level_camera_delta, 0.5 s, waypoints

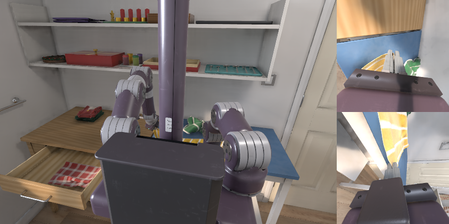R 302 735 841, 45 26 86, 12 -97 23, 2. L -90 612 1077, 5 75 66, 41 -62 67, 6. Base. Camera 1537, 0 42 91, 100 -1 0

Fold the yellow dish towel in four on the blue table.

R501502500498500501498 L500500500500500500501 B500500500
